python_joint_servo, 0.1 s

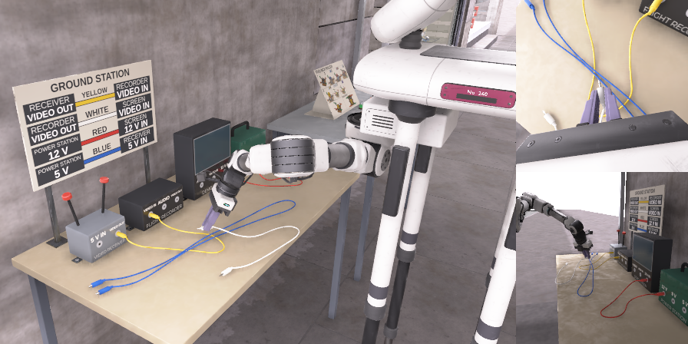R joints -85 107 108 131 -61 -68 -101, 640 220 74, 33 34 -88, 72 -69 0, 12. Torso joints 643. Base. Camera -102 1159 785, 47 -78 -41, -85 -52 2
arm.servo_j([-1.485, 1.872, 1.880, 2.292, -1.072, -1.190, -1.770])
arm.gripper.move(0.012)
torso.move(0.643)
base.move(0.000, 0.000, 0.000)

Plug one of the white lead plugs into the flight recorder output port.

arm.servo_j([-1.424, 1.859, 1.869, 2.255, -1.078, -1.136, -1.633])
arm.gripper.move(0.000)
